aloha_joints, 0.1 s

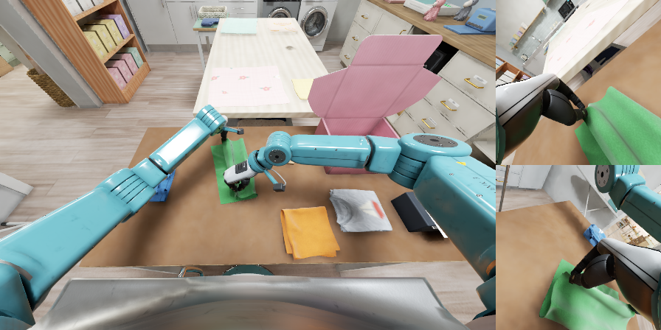R joints 75 24 -94 99 80 -41 -21, 397 38 864, 2 6 -100, -4 100 6, 0, tips 14 38 125, 17 50 125, 6 45 63. L joints 54 10 -48 70 10 -68 47, 642 98 863, 8 0 -100, -99 -6 -8, 0, tips 16 -40 123, 16 -54 124, 7 -45 63. Torso joints 320. Base. Head 0 54. Camera 137 0 1365, 58 0 -81, 0 -100 0
[0.945, 0.174, -0.845, 1.222, 0.182, -1.191, 0.822, 0.00, 0.016, -0.040, 0.123, 0.016, -0.054, 0.124, 0.007, -0.045, 0.063, 1.306, 0.423, -1.649, 1.731, 1.401, -0.722, -0.374, 0.00, 0.014, 0.038, 0.125, 0.017, 0.050, 0.125, 0.006, 0.045, 0.063, 0.320, 0.000, 0.000, 0.000, -0.001, 0.949]

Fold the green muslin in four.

[0.942, 0.214, -0.860, 1.207, 0.244, -1.174, 0.803, 0.00, 0.017, -0.053, 0.118, 0.019, -0.042, 0.119, 0.007, -0.045, 0.063, 1.288, 0.347, -1.667, 1.668, 1.368, -0.728, -0.341, 0.00, 0.017, 0.058, 0.118, 0.021, 0.031, 0.117, 0.006, 0.045, 0.063, 0.320, 0.000, 0.000, 0.000, -0.002, 0.949]
